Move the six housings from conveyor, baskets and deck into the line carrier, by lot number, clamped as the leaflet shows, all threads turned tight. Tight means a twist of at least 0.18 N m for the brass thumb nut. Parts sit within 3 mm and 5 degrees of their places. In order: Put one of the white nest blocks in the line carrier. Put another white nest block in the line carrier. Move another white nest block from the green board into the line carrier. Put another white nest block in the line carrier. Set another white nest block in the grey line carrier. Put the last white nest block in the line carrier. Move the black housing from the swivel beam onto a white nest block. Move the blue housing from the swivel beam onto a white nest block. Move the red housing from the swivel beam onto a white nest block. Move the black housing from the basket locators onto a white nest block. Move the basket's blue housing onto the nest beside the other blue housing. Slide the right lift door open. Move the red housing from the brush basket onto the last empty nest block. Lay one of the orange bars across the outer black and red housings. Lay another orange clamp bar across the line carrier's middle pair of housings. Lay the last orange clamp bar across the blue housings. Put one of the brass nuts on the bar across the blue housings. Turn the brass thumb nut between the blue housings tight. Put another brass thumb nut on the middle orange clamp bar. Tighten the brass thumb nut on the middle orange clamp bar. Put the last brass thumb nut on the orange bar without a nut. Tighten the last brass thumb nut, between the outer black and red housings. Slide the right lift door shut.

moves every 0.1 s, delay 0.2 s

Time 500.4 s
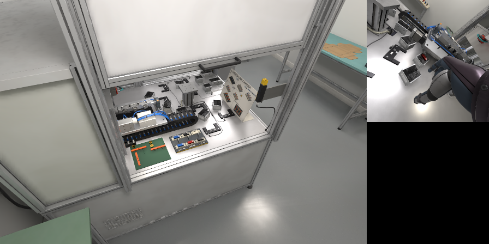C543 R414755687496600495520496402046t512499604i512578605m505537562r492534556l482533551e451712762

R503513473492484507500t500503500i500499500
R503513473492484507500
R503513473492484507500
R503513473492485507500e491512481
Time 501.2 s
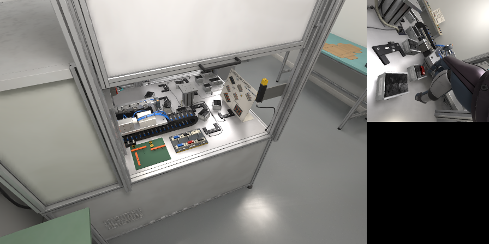C543 R416766665484595473558487420040t513504604i512575605m505537562r492534555l482533550e446723749

R503514473492484507500
R502513473492484507500
R502513473492484507500e481518479
R502513473492484508500e480517480
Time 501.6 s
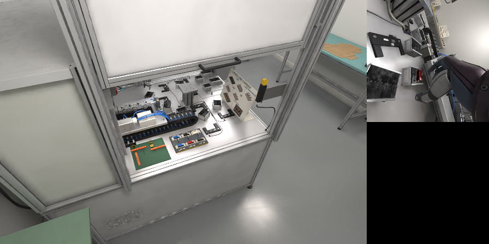C543 R417771653481589459576487436040t513504604i512575605m505537562r492534555l482533550e441731741

R502513473492485508500e478516479
R502513473492484507500
R502513474493485507500
R502512475493486507500
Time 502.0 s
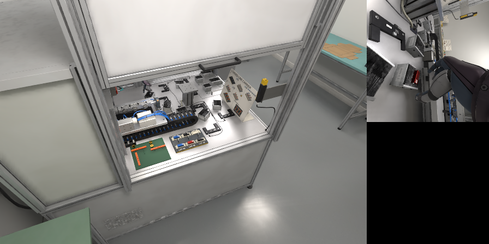C543 R418777640482582445590491458040t513504604i512575605m505537562r492534555l482533550e431740732

R502510479494488505500
R501507486495491503500
R501504492497494502500
R500502496498496502500
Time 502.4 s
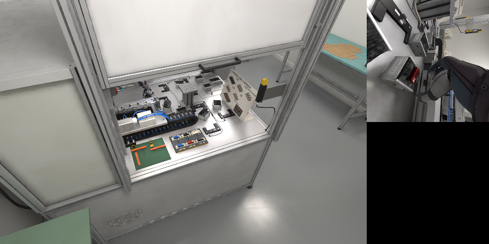C543 R419782630486576436597496474040t513504604i512575605m505537562r492534555l482533550e422745725

R500500498
R499500499
hold
hold
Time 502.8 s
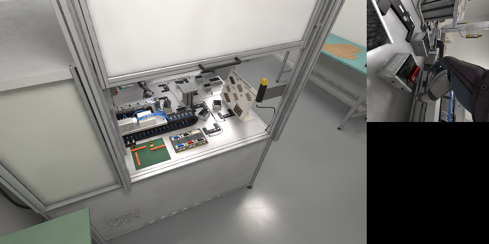C543 R419782629487574434597498478040t513504604i512575605m505537562r492534555l482533550e419745724

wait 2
R507506501
R513513500499500500500
R512517500
R507517501
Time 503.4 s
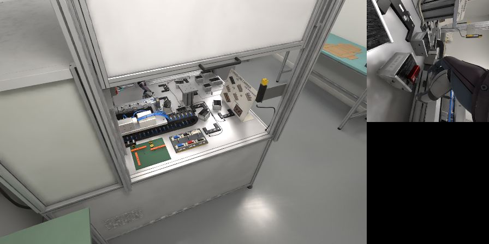C543 R421784628487574434597497478040t513504604i512575605m505537562r492534555l482533550e419746724

R503513502
R500509502
hold
hold
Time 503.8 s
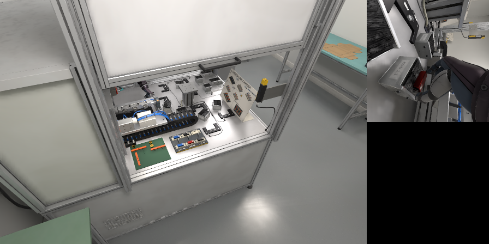C543 R423790628487574434597497478040t513504604i512575605m505537562r492534555l482533550e418749725

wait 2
R500499501t500504500i500495500
hold
Rt500504500i500495500
Rt500504500i500495500
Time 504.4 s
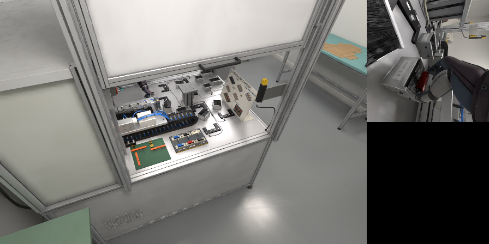C543 R423791628487574434597497478036t512506604i512572605m505537562r492534555l482533550e418750725

Ri500495500
Rt500504500i500495500
Rt500504500i500499500
Rt501505500i501495500
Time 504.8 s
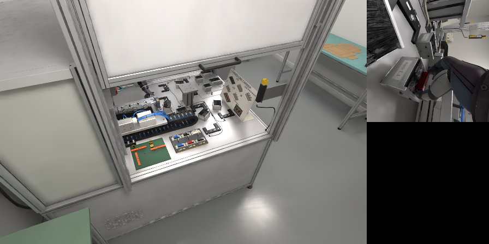C543 R423791628487574434597497478030t512509604i512567605m505537562r492534555l482533550e418750725

Rt501510499i501489499m500500497r500500498l501500498
Rt501514498i502484497
R499497502t500514498r500500497
R497488502t500516498i501484497m500500497l501500498
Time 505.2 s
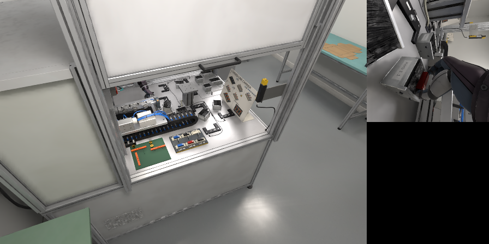C543 R423791628487574434597497478027t513511604i513565605m505537560r492534554l482533548e418750725

R495478503t501516498r500500498
R489472509500505498500m500500497r500500498l500500498
R484470515500510497500m500500497r500500498l500500498
R484472520500514495500
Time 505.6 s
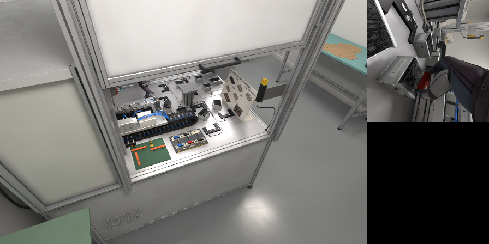C543 R421784629486574434597496476024t513513604i512563605m505537557r492534552l483533546e421747726

R486475521500517494500m500500498r500500498l500500498e526488518
R488479522500519494500m501500498r500500498l500501498e525486517
R489479522501519494500
R489478522501519494500
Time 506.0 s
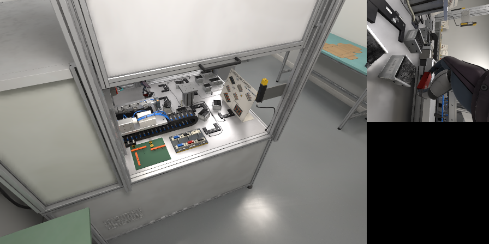C543 R415774637478575438589489455024t513513604i512563605m505537554r492533549l482533544e431743733

R488478522500519494500i502486498m500501499r499501499l500501499
R488479522500519494500
R490480524501519493500
R494485528503518492500e517478520
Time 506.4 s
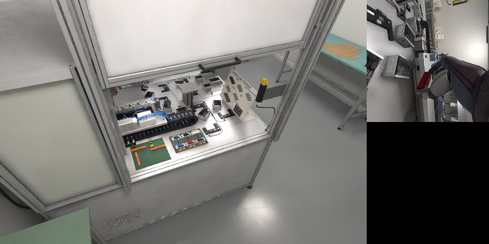C543 R410766646470578445573482434025t513513604i513563605m506538553r492534548l482534543e440737740

R499492532504517491500t500515497r500501499e517478523
R503500537506516490500e517477526
R507504540508515489500
R508506540509514489500
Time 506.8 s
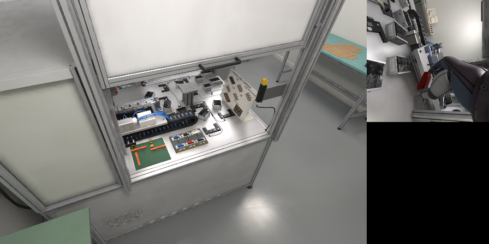C543 R409763658468584457553478418025t512513604i513563605m506538553r491535547l482535543e447729750

R508506541509514489500
R507504540509514489500
R506500538509513488500
R502491534511511487500e499460515
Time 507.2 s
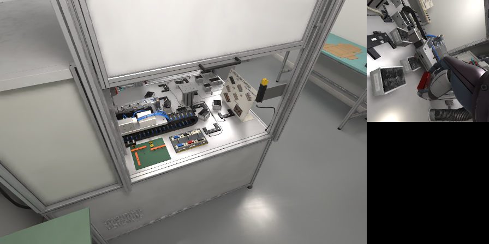C543 R413765673474592471535480408025t512513604i513563605m506538553r492535547l482535543e451722758

R499482530512509487500e492451508
R496475525512508487500
R495473522511507488500t502515498r500501500
R495477518509505490500
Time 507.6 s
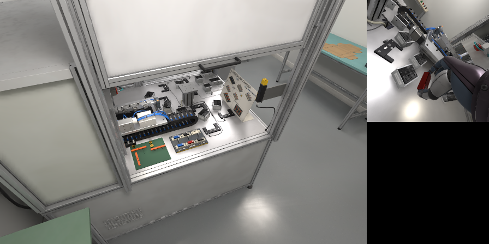C543 R414760687490599489516491402025t512513604i513563605m506538553r492535547l482535543e450703766

R496482513507504493500
R498490508504502496500
hold
R500499501501500500500
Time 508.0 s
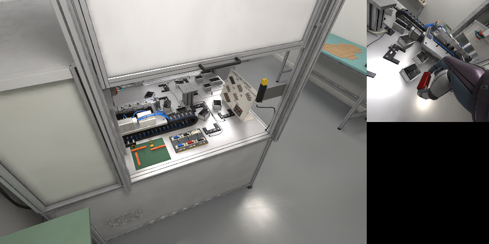C543 R413753693500600499510499401025t512513604i513563605m506538553r492536547l482535543e447693767

hold
hold
hold
B501502502
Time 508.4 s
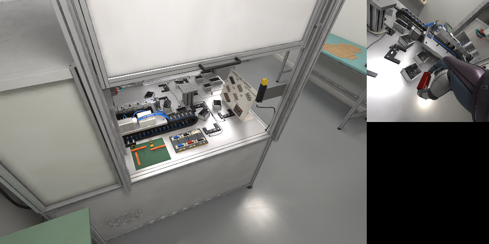C543 R413753693501600500510500400025t513513604i513563605m506538553r492536547l482535543e446692767

B502507507
B503514515
B505522524
B507529532
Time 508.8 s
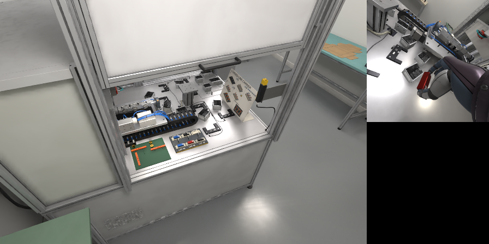C543 R417753696501600500512500401025t513513604i513563605m506538553r492536547l482535543e449692772

B509536540
B510543547
B511549553
B512553557
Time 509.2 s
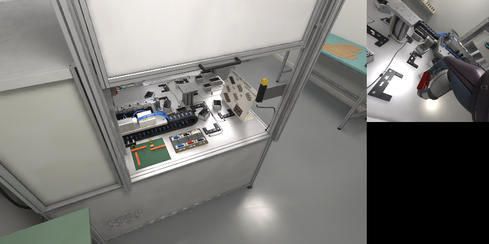C543 R440753717501600500524500403025t513513604i513563605m506538553r492536547l482535543e462692796

B513557562
B513561567
B514566571
B514567572
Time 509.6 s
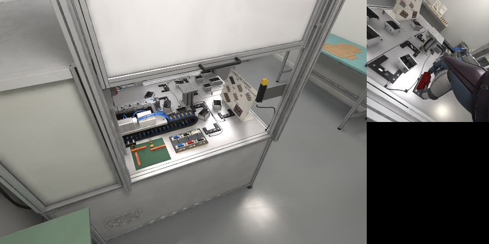C543 R471753755501600500542500409025t513513604i513563605m506538553r492536547l482535543e478692837

B514569575
B514568574
R497499499500500499500 B514569574
B514567572
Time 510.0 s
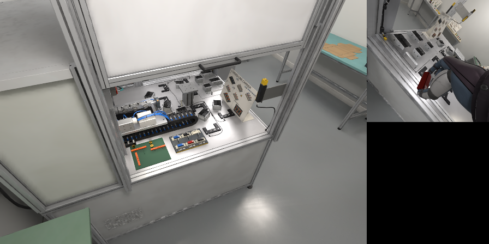C543 R497753808501600500561500421025t513513604i513563605m506538553r492536547l482535543e486692889

R498499501 B513564570
B513563568
B512558563
B512553557
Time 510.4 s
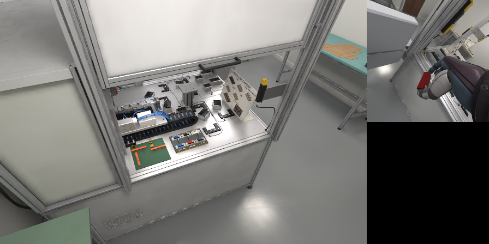C543 R511753863501600500577499436025t513513604i513563605m506538553r492536547l482535543e482692939

B511548552
B510543547
B509536540
B507529532
